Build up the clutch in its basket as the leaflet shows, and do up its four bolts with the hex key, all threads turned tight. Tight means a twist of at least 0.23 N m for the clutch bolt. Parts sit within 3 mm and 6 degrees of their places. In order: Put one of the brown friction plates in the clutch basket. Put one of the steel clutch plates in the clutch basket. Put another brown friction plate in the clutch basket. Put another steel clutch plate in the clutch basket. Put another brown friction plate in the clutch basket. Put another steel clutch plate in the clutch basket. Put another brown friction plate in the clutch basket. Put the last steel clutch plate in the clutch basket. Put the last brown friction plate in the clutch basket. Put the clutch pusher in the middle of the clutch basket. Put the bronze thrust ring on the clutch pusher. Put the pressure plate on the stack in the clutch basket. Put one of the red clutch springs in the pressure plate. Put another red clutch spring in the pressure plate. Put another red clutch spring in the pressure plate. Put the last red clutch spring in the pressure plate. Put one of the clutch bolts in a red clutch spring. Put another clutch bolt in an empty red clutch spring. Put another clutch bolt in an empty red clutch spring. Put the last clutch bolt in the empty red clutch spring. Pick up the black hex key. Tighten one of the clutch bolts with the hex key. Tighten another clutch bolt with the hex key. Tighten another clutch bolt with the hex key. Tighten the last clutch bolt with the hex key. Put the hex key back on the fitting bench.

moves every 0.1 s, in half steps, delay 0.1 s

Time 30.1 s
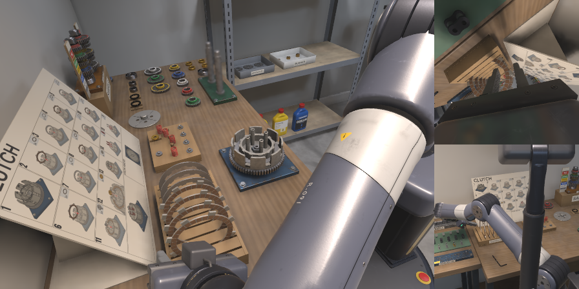C539 R479591299453559566412462471032e558521318

hold
hold
hold
R502496503
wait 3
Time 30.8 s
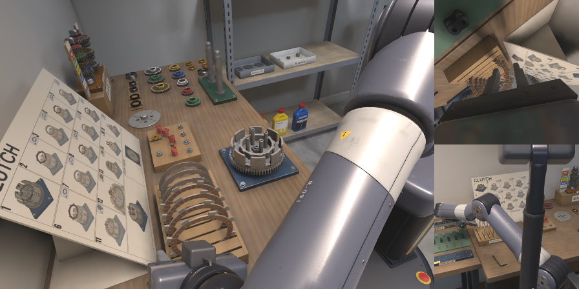C539 R479591299453559566412462471032e558520318

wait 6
R498500515500500500495
R493500526
R492500529
R494500525
hold
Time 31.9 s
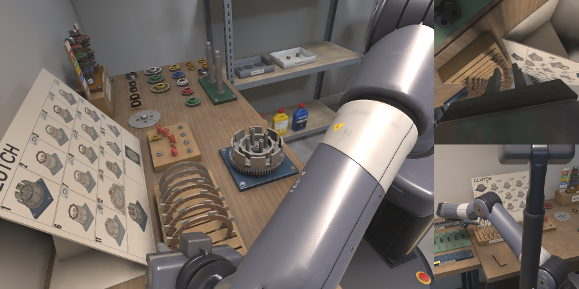C539 R477591304453559566412462471027e557518321

hold
hold
R502498503498500501473
hold
